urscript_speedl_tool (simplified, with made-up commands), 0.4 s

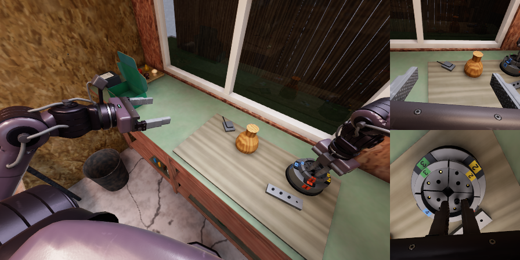R 456 521 272, 0 100 0, 31 0 -95, 17. L -118 301 360, 78 31 54, 58 -4 -81, 110. Base. Camera 638, 0 74 68, 100 0 0

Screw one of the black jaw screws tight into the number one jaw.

right: speedl(in_tool([-0.004, 0.004, 0.039, -0.01, 0.00, -1.33]), a=5)
right: rq_move(216)
left: speedl(in_tool([0.000, 0.000, 0.000, 0.00, 0.00, 0.00]), a=5)
left: rq_move(0)
set_base([0.000, 0.000, 0.000])
